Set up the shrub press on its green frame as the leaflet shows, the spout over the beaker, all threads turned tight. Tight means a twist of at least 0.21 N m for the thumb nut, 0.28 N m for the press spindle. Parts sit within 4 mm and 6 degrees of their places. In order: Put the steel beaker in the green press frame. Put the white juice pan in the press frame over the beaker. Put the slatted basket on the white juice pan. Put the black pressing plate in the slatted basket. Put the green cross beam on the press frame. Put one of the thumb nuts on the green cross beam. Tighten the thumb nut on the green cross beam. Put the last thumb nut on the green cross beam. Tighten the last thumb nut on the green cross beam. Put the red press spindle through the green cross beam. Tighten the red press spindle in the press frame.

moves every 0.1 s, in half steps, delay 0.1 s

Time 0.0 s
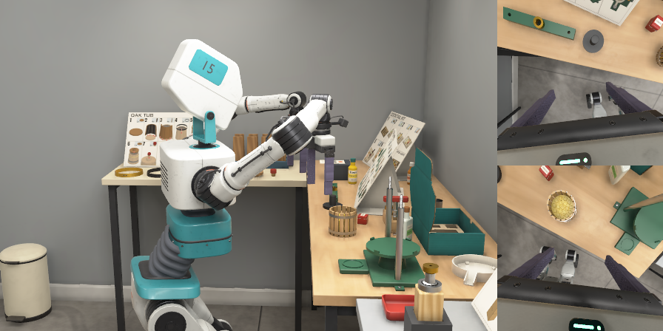C512 R556620707500600501528501404128e529565638 L546629818500600500528500404128e477574845

hold
R500496500 L500496500
R500486500e500486500 L500486500e500486500
R500472500e500470500 L500472500e500470500
R500460500e500460500 L500460500e500460500
R500450500e499456502 L500450500e501456498
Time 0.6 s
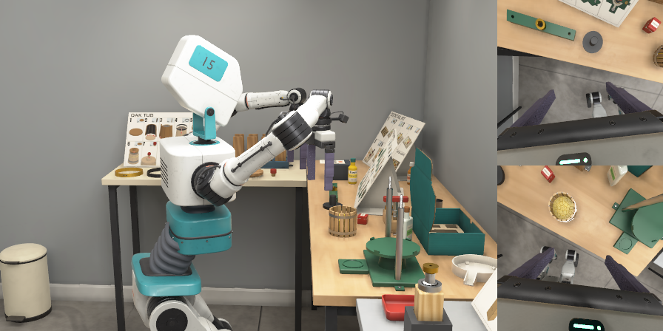C512 R556614707500600501528501404128e529559638 L546623818500600500528500404128e477568845

R500450500e499456502 L500450500e501456498
R500454500e500458500 L500454500e500458500
R500458500e500458500 L500458500e500458500
R500460500e500458500 L500460500e500458500
R500458500e500458500 L500458500e500458500
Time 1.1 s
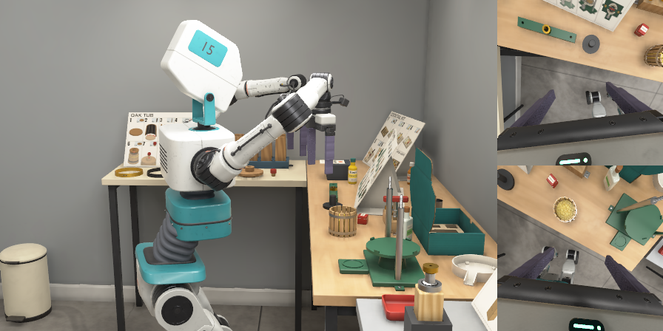C512 R556601707500600501528501404128e529548638 L546611818500600500528500404128e477556845

R500460500e500458500 L500460500e500458500
R500460500e500460500 L500460500e500458500
R500460500e500460500 L500460500e500460500
R500460500e500460500 L500460500e500460500
R500464500e501460498 L500464500e500462500
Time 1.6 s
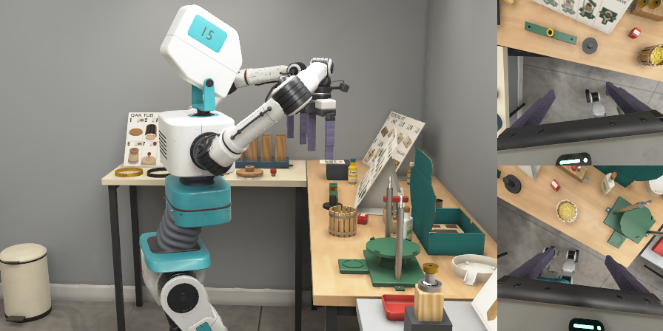C512 R556590707500600501528501404128e529536638 L546599818500600500528500404128e477545845

R500474500e502464496 L500474500e501464503
R500488500 L500488500
hold
hold
hold
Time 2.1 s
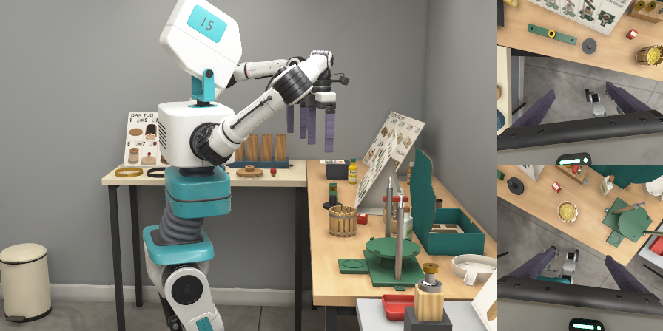C512 R556587707500600501528501404128e530532638 L546596818500600500528500404128e477540845

hold
R507496483500504500500 L500498500500484500500
R516494463500508500500 L500498500499466502500
R522492444500512500500 L498494499498450504500
R528490429500516500500e482514458 L496492498498438504500
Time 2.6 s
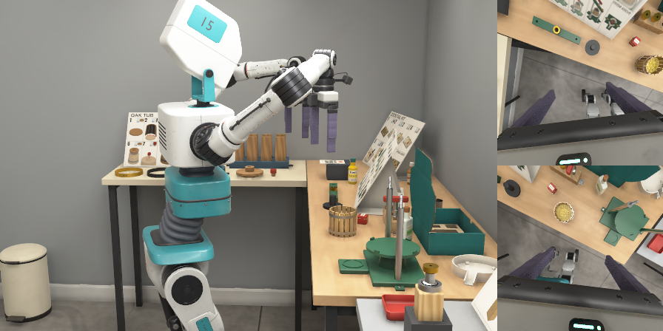C512 R559586700500600501523501403128e528534633 L546596818499600499549500413128e477540845

R532488422498518499500e480514457 L496490498498432504500
R534486418498520499500e483518461 L496490500496430503486
R534488423498520499500e484518466 L493490501496430503500
R527490430498518499500e485514473 L492488502496430503467
R519492449498516499500 L489488503495428502500
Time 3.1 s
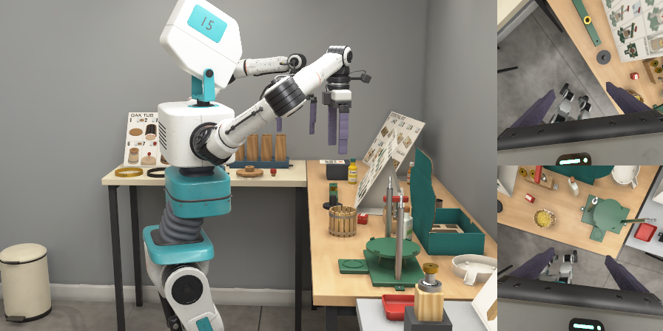C512 R567583679500600501505501400128e523539623 L544593818498600495592500461128e475537844

R512494466498514499500 L485488506496428500460e472488505
R507498483 L477490512496430500469e463488509
L469490519496430500500e455494516
L459496530496434500500e443502525
L451500535496440500500
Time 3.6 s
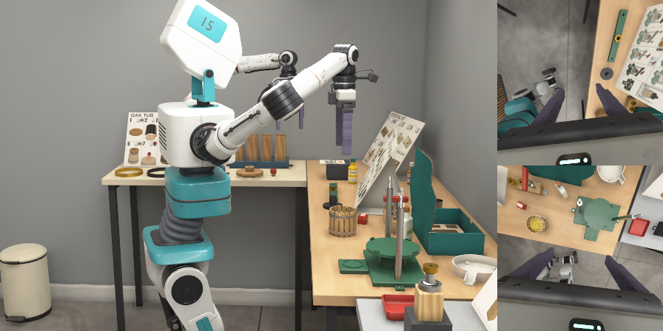C512 R569582674500600500499500400128e522540621 L537590822503600491596499527078e463535848

R499500502500502500500 L462502527496452500500e454520525
L479502513497468501500e477522517
L493500505500484500500e492514510
hold
L500500500
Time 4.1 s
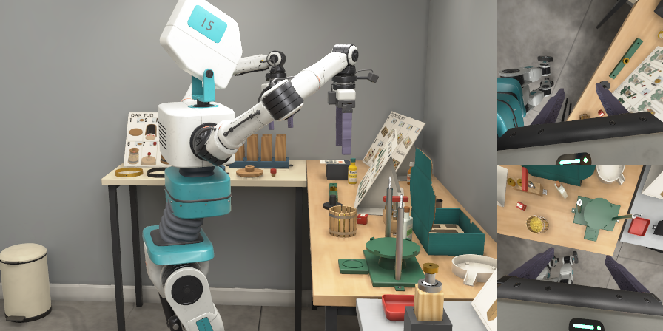C512 R569582674500600500498500400128e522540621 L531591826506599491586499551078e456539852

hold
hold
B500500496
B500500489
B500500481
B500500474
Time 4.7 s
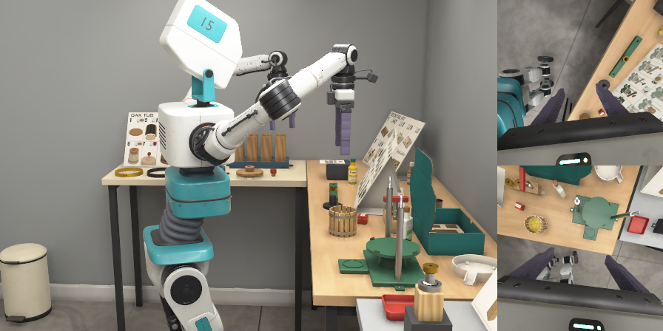C512 R567582671500600500495500400128e519540619 L535591823506599490588500548078e460539852

R501500498 L501500498 B500500467
B500500460
R499500497 L501500498 B500500453
B500500447
B500500441
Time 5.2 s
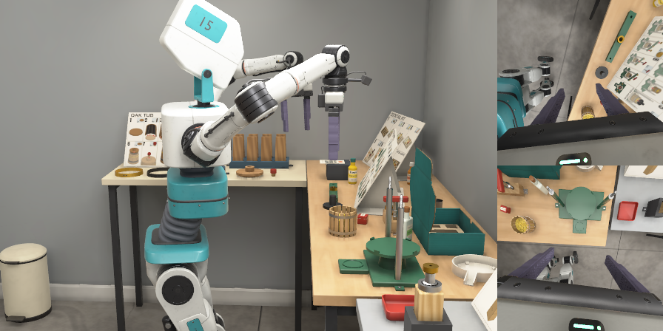C512 R557582652500600500479500402128e501540608 L549591808504599489594500533078e481539848

B500500436
L501500498 B500500431
B500500427
B500500424
R498500498 L500500500500500500500 B500500422
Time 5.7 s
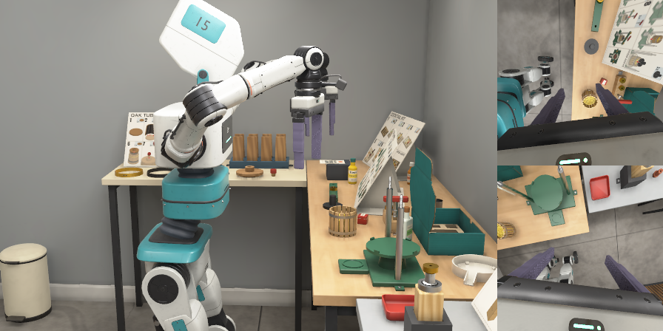C512 R534582626500600500454500411128e468540598 L568591778501599489600500507078e512539835

B500500419
B500500417
B500500417
B500500417
B500500418
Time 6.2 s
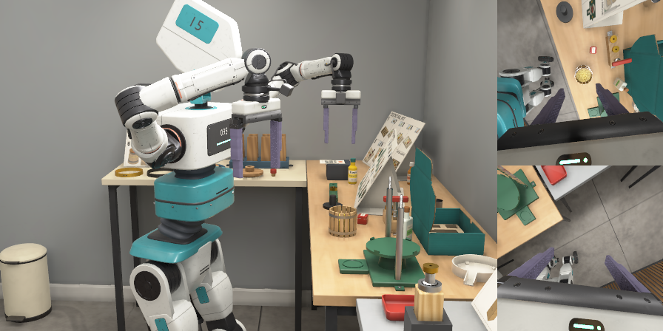C512 R498582604501600500429500430128e428540598 L578591738497599489597500476078e543539809

B500500420
B500500422
B500500424
B500500428
B500500432
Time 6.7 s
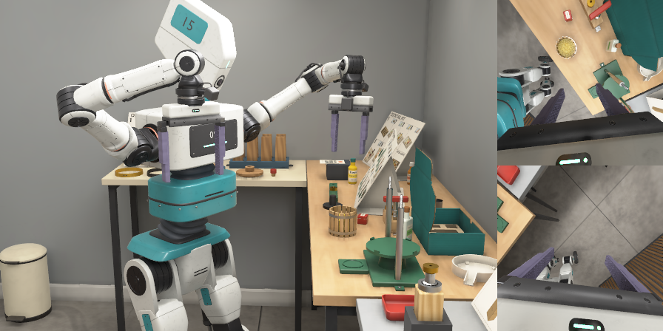C512 R461582594501600500411500454128e392540609 L576591699494599491586500449078e563539777

R501498502 B500500437
B500500442
B500500449
B500500455
R501500499 L501500501 B500500461
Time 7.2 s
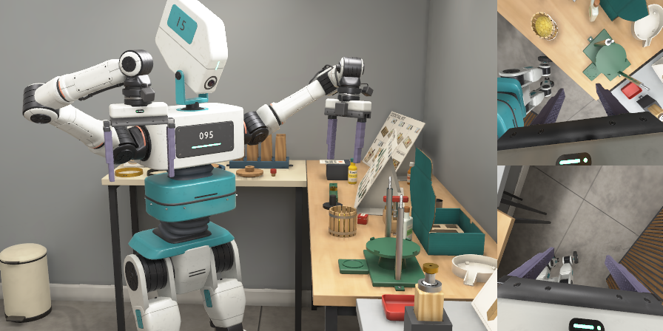C512 R433582594500600500404500473128e369540623 L568591673493599492573500432078e572539752

B500500468
B500500476
R501500501 B500500483
R504500501 L501500501 B500500490
R503500500 B503500500
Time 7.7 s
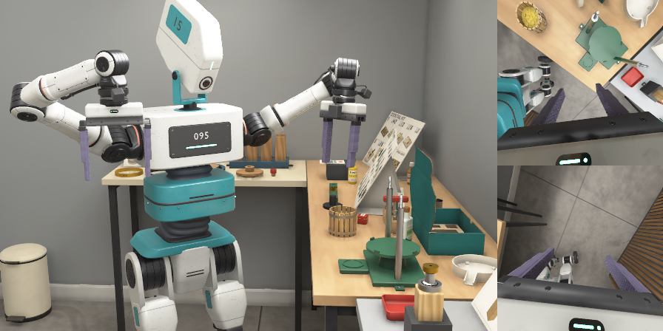C512 R423582596500600500402500482128e361540630 L563591663492599492567500426078e574539741

L502500501 B511500513
B524501527
L504502498 B537501540
R507502496 L506502497501498501500 B548502552
R506502497501498501500 L503502500 B556503560
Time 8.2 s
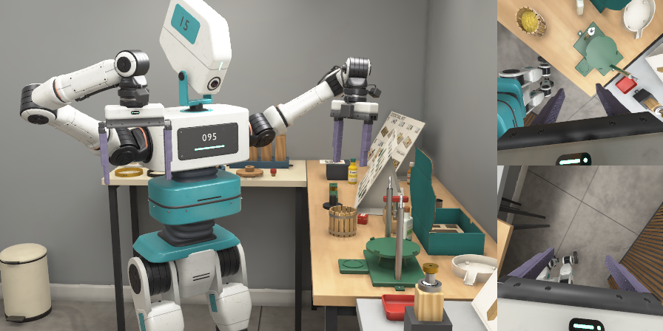C512 R445582581500600500405500470128e380540608 L577591664493599491576500435078e579539744

B561504565
B562504567
B560504566
B554503560
B546502551
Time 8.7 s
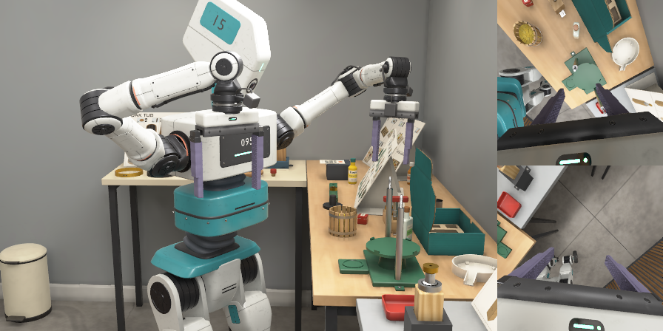C512 R500582558500600500415500447128e430539569 L608591671495599490589500455078e589539749

B536501540
B524501527
L497498499 B511501513
R492498501499502498500
hold
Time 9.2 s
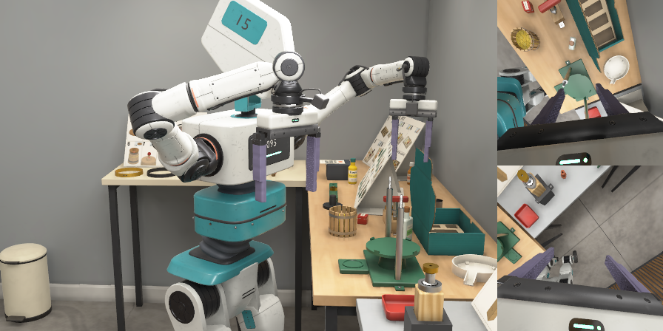C512 R520582554500600500420500440128e450540558 L618591676496599490593500463078e592539751

hold
hold
hold
hold
R500500500
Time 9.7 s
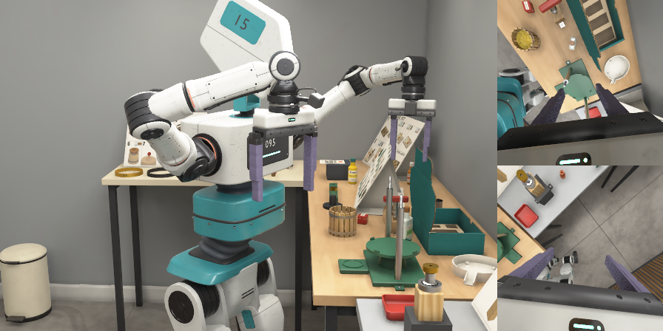C512 R519582554500600500420500441128e449540558 L617591676496599490593500463078e592539751

hold
hold
E501500
E514504
E541512
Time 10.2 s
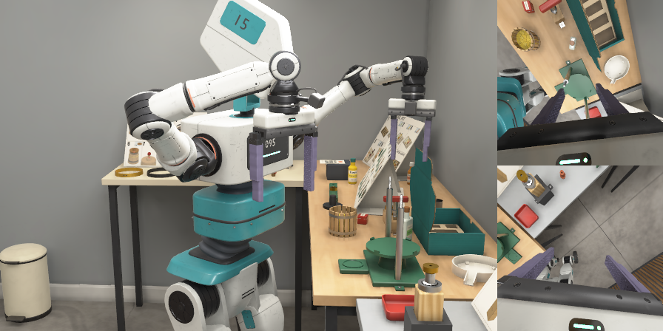C512 R520582554500600500420500441128e449540558 L617591676496599490593500463078e592539751

E572522
E593528
E594528
E573522
hold
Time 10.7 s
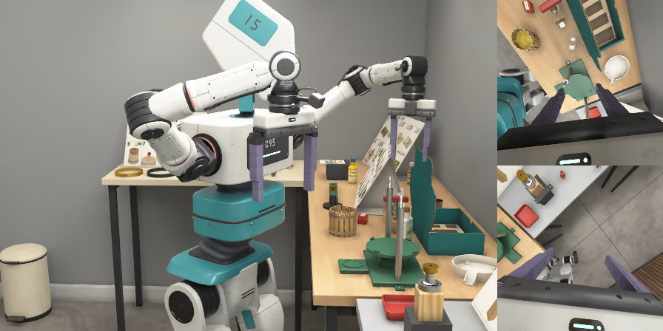C512 R520582554500600500420500441128e449540558 L617591676496599490593500463078e592539751

hold
hold
hold
hold
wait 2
L503478506500486500500
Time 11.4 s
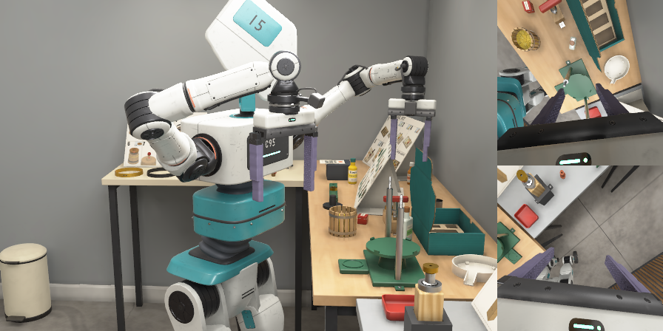C512 R520582554500600500420500441128e449540558 L617591676496599490593500463078e592539751

L511458515498470500500
L525452532496456500500
L542458550496448502500
L556474567498440502500
L565490578498436500500
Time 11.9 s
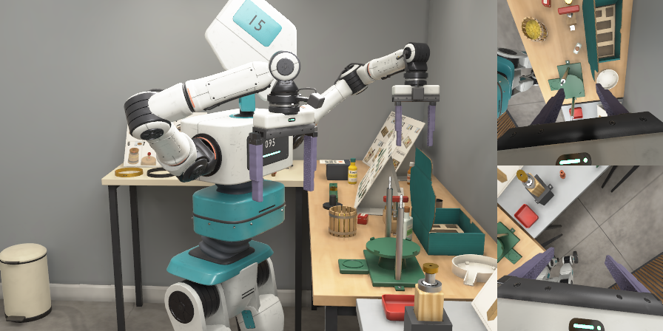C512 R520582554500600500420500441128e449540558 L626580686500599486600501505078e589539757

L569502585498436498500
L569508585496438498500e501540534
L571516583498436498500e503544530
L571522583498434498500e500534526
L569524585498434496500
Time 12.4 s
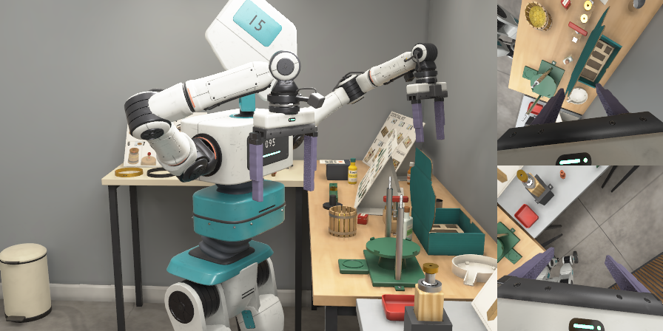C512 R520582554500600500420500441128e449540558 L645583709510598486579501562078e589549766

L567526584498434496500
L565532584500432496500
L563538584501432494500
L558542586501434494500
L554546585501434494500
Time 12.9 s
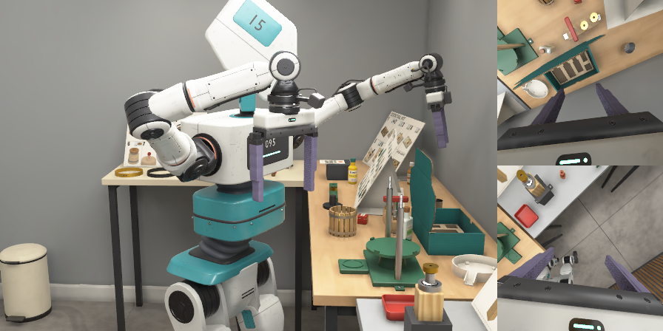C512 R520582554500600500420500441128e449540558 L662592733520598494526500596078e588556770

L548552585501434494500e503534510
L544558584501436494500
L537564584502440496500
L529568581502442496500
L521572578503444494500
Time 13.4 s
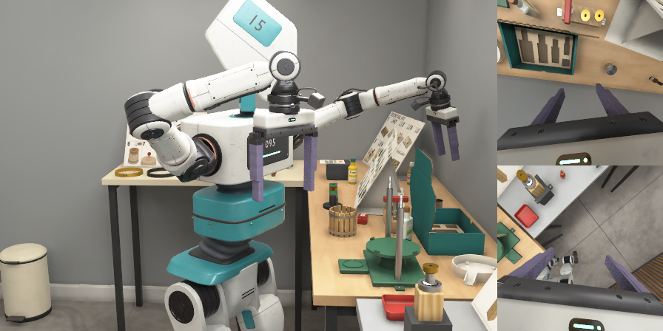C512 R520582554500600500420500441128e449540558 L673609755523597508467500594078e589563772

L517576578502448496500
L511580575502452496500
L506582571502454496500e499532508
L502582570502454496500
L500584568502456498500
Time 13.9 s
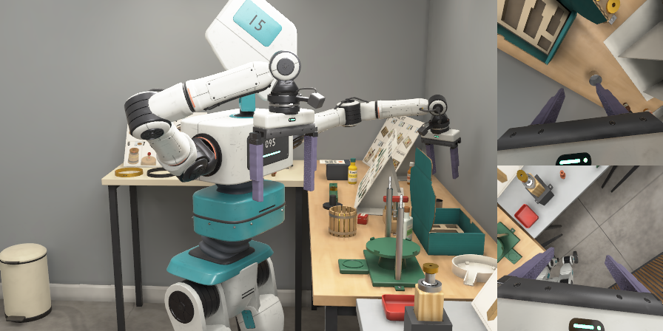C512 R520582554500600500420500441128e449540558 L676631776519596520428500569078e589571774

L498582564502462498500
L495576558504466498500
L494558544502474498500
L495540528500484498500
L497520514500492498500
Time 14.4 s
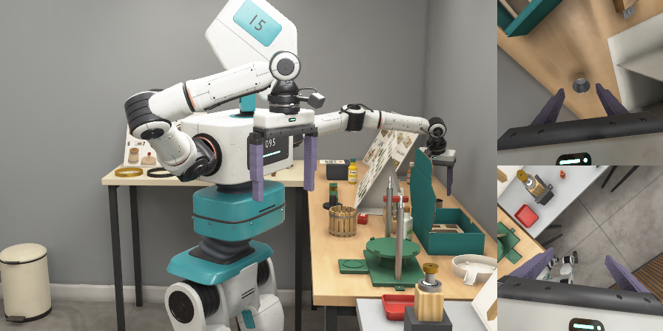C512 R520582554500600500420500441128e449540558 L674649789513596526411500546078e591574772

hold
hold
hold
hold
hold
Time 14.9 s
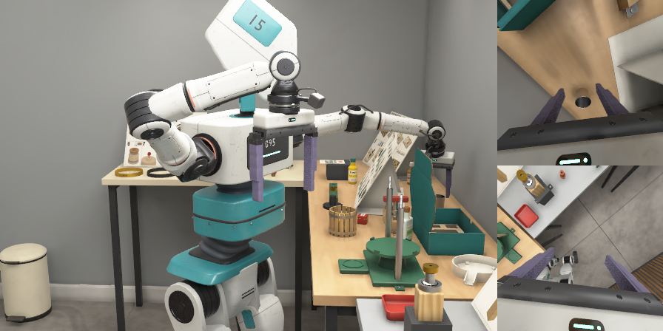C512 R520582554500600500420500441128e449540558 L674650790513596526411500545078e591574772

hold
L500496498
L499482486
L495464467
L491444449
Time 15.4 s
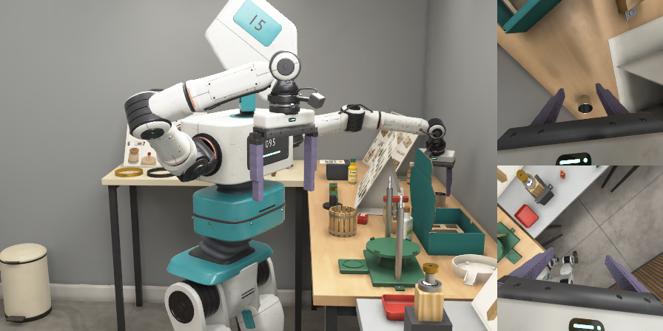C512 R520582554500600500420500441128e449540558 L674646787514596526411500545078e590573773

L490430439
L490424433
L488424429500498502500
L487424426
L487424426
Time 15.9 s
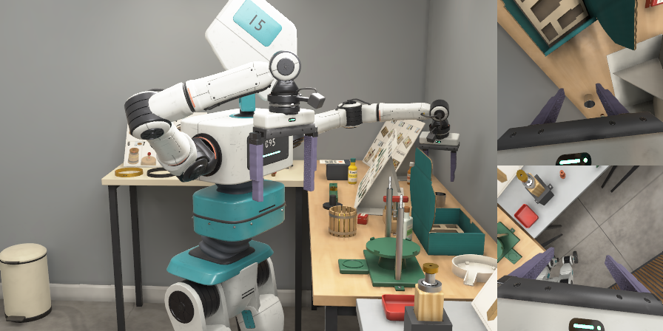C512 R520582554500600500420500441128e449540558 L671625768513596526411500545078e590569772

L487424426500498500500
L485424426
L483426426500498502500
L483428424500498502500
L481430422
